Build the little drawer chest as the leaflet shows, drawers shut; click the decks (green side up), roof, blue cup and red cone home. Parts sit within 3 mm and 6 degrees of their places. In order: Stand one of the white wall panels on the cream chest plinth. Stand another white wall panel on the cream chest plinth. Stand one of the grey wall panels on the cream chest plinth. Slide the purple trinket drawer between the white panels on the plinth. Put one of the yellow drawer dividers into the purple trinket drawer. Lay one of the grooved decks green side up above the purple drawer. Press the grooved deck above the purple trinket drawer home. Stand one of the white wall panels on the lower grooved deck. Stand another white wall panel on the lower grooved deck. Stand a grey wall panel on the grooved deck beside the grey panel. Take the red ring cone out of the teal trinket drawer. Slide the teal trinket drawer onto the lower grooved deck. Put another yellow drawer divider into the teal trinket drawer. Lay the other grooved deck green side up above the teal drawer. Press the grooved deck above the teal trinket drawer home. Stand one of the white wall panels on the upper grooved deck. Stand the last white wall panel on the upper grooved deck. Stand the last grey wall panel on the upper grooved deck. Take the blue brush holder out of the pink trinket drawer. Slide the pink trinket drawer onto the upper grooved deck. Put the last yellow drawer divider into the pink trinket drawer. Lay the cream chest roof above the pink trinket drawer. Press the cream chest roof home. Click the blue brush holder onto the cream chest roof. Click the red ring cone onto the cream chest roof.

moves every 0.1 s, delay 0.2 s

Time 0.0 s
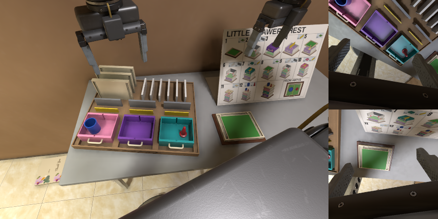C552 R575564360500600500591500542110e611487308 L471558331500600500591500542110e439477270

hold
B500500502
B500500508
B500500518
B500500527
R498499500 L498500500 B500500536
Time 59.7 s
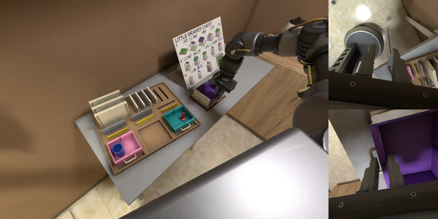C552 R571650388500600500435500576015e603550346 L374578272500600500509500600026e357499213

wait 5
R499500500
hold
hold
hold
R500494500
R500488500
R500478500
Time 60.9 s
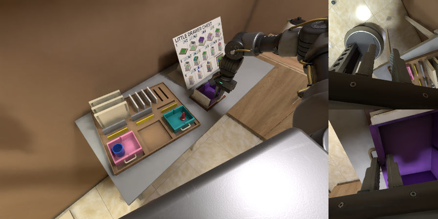C552 R570649388500600500435500576013e603550346 L374578272500600500509500600026e357499213

R498473499500500500509
R488476497500501500500
R475485494
R461494491499502500500
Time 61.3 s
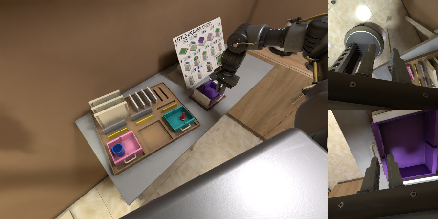C552 R569640388500600501435499576022e605546345 L374578272500600500509500600026e357499213

R452499490499504500500
R444501489500504500500
R443501488500504500500
R442500487500504500500
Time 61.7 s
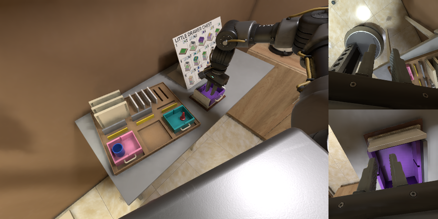C552 R551639384500600500439500579022e596546350 L374578272500600500509500600026e357499213

R443501486500504500500e458500514
R443501487500504500500e456498513
R444500488500504500500
R446499489499504500500
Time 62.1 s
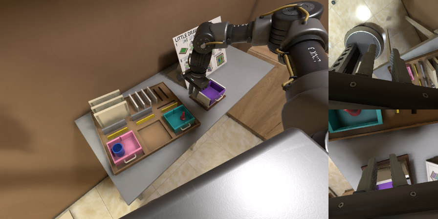C552 R529637379501600500443500582022e579543356 L374576272500600500509500600026e357498213

R452503489499503500500
R465509492500502500500
R477515495500502501500
R489518497
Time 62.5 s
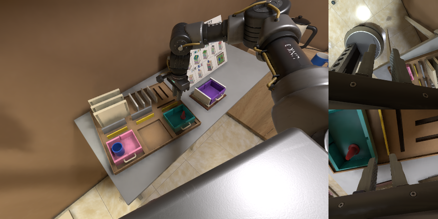C552 R510638375501600500447501585022e563545359 L374576272500600500509500600026e358498213

R497515499
R500509500
hold
hold
